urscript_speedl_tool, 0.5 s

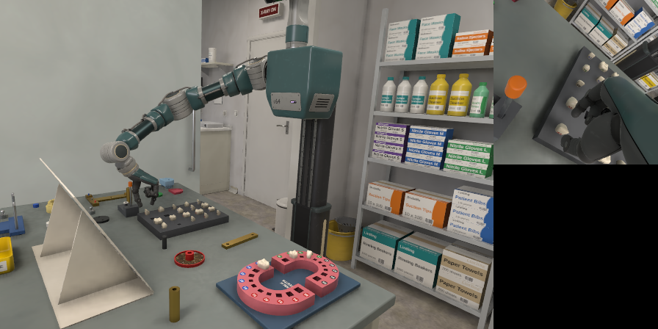R -348 387 1081, 1 100 -1, 77 0 63, 16, tips 15 26 124, 16 69 126, 6 44 75, -10 40 66, -22 39 59. Base. Camera 459, 1 21 98, 100 -4 0

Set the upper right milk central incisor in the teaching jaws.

speedl(in_tool([-0.002, 0.003, 0.048, 0.00, 0.00, 0.00]), a=5)
rq_move(214)
set_thumb([0.000, 0.000, 0.000])
set_index([0.000, 0.000, 0.000])
set_middle([0.000, 0.000, 0.000])
set_ring([0.000, 0.000, 0.000])
set_little([0.000, 0.000, 0.000])
set_base([0.000, 0.000, 0.000])
